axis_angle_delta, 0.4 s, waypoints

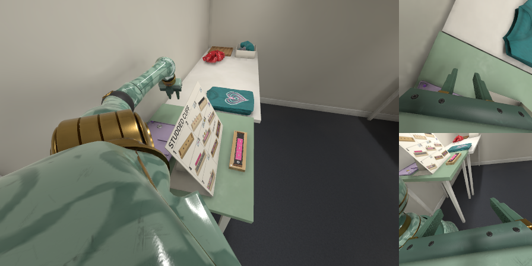R 276 -215 70, 42 81 -42, 89 -45 3, 110. L 349 780 138, 21 30 -93, 83 -55 1, 37. Base. Head 60 45. Camera 109 71 570, 35 62 -70, 87 -50 0

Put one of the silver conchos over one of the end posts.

right position: 0.0 0.0 0.0
left position: -12.4 -4.6 -8.1; rotation: 0.12 -0.03 0.99 13.0
base: 0.0 0.0 0.0
